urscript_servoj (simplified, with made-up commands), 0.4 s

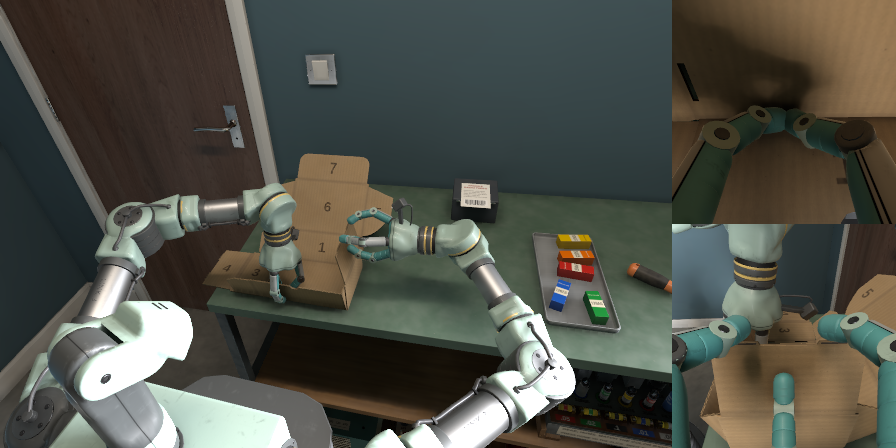R joints 77 45 -66 82 -45 68 -149, 560 -94 987, 1 100 -9, 86 -5 -50, 55, tips 0 -36 146, 31 18 147, -29 17 146. L joints 105 18 -100 85 -103 110 -31, 496 63 838, -16 0 -99, 49 -87 -8, 2, tips 0 7 146, 6 -1 146, -11 -8 146. Torso joints 174. Base. Camera -129 -316 1580, 74 27 -61, 28 -96 -9
right: servoj([1.3520, 0.7852, -1.1496, 1.4361, -0.7824, 1.1898, -2.6025])
right: rq_move(157)
right: set_thumb([0.000, -0.036, 0.146])
right: set_index([0.031, 0.018, 0.147])
right: set_middle([-0.029, 0.017, 0.146])
left: servoj([1.8259, 0.3199, -1.7423, 1.4802, -1.7934, 1.9128, -0.5450])
left: rq_move(252)
left: set_thumb([0.000, 0.007, 0.146])
left: set_index([0.006, -0.001, 0.146])
left: set_middle([-0.011, -0.008, 0.146])
set_torso([0.174])
set_base([0.000, 0.000, 0.0000])

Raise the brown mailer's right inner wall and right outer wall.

right: servoj([1.2499, 0.7651, -1.1082, 1.3973, -0.7499, 1.2280, -2.7255])
right: rq_move(155)
right: set_index([0.032, 0.018, 0.146])
right: set_middle([-0.031, 0.018, 0.147])
left: servoj([1.8074, 0.3174, -1.7488, 1.4786, -1.7933, 1.9063, -0.5432])
left: rq_move(255)
left: set_thumb([0.000, -0.003, 0.141])
left: set_index([-0.010, 0.006, 0.137])
left: set_middle([0.001, 0.000, 0.138])
set_base([0.000, 0.000, -0.0001])
